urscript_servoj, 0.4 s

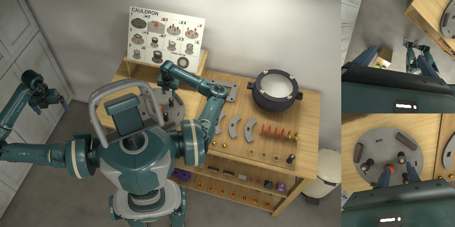R joints 71 30 -79 79 74 -88 70, 531 -158 134, 0 1 -100, -38 -92 -1, 43. L joints 137 84 -103 122 -67 115 -137, 299 364 403, 0 0 -100, 0 -100 0, 110. Torso joints 467. Base. Camera -483 -111 1469, 55 -3 -84, -10 -99 -4
servoj([1.2438, 0.5259, -1.3763, 1.3832, 1.2902, -1.5366, 1.2240]) # right
rq_move(156) # right
servoj([2.3900, 1.4591, -1.8056, 2.1340, -1.1607, 2.0025, -2.3848]) # left
rq_move(0) # left
set_torso([0.467])
set_base([0.000, 0.000, 0.0000])

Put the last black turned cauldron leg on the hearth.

servoj([1.1860, 0.8298, -1.3475, 1.6265, 1.3163, -1.5187, 1.1643]) # right
servoj([2.3890, 1.4600, -1.8064, 2.1353, -1.1626, 2.0016, -2.3851]) # left
